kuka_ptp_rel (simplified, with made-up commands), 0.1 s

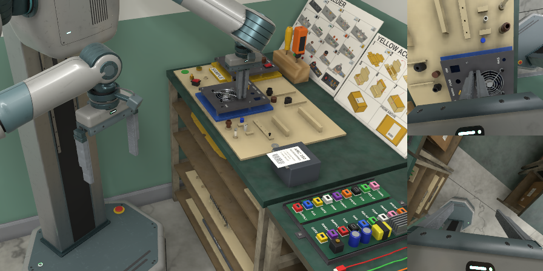R joints 67 49 -68 129 -100 102 -104, 467 -232 300, 0 0 -100, 0 -100 0, 128. L joints 72 7 125 116 -58 -70 18, 273 560 67, 0 0 -100, -47 -88 0, 8. Torso joints 838. Base. Camera 1229 -819 1027, -52 64 -57, 77 64 1

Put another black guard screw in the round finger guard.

L: PTP_REL {A1 0.12, A2 -0.03, A3 -0.09, A4 0.19, A5 -0.07, A6 -0.08, A7 -0.08}
L: GRIP(7.1)
